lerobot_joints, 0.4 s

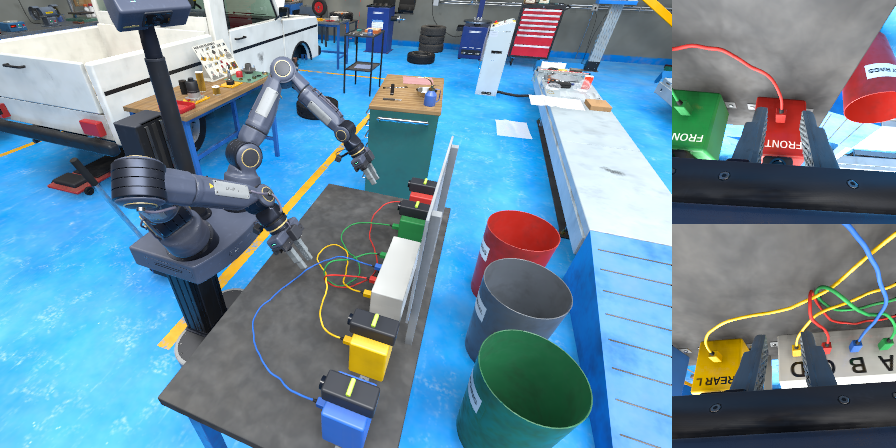R joints 25 35 54 128 -101 53 95, 461 -126 972, 58 0 -81, 0 100 0, 30. L joints 57 24 37 106 -47 19 6, 518 409 971, 58 0 -82, 0 100 0, 30. Torso joints 539. Base. Camera 807 -785 1665, -28 75 -60, 93 36 0
{"right_j1.pos": 25.1, "right_j2.pos": 35.4, "right_j3.pos": 53.6, "right_j4.pos": 127.8, "right_j5.pos": -100.9, "right_j6.pos": 53.0, "right_j7.pos": 95.0, "right_grip.pos": 27, "left_j1.pos": 57.3, "left_j2.pos": 24.5, "left_j3.pos": 37.5, "left_j4.pos": 105.8, "left_j5.pos": -46.6, "left_j6.pos": 18.7, "left_j7.pos": 5.9, "left_grip.pos": 27, "t1.pos": 538.7, "forward.pos": 0.0, "left.pos": 0.0, "turn_left.pos": 0.0}

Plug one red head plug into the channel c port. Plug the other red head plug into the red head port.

{"right_j1.pos": 31.1, "right_j2.pos": 27.7, "right_j3.pos": 56.5, "right_j4.pos": 136.0, "right_j5.pos": -100.3, "right_j6.pos": 48.7, "right_j7.pos": 97.4, "right_grip.pos": 27, "left_j1.pos": 63.0, "left_j2.pos": 21.3, "left_j3.pos": 40.8, "left_j4.pos": 110.2, "left_j5.pos": -43.4, "left_j6.pos": 17.1, "left_j7.pos": 2.2, "left_grip.pos": 27, "t1.pos": 539.4, "forward.pos": 0.1, "left.pos": 0.0, "turn_left.pos": 0.0}
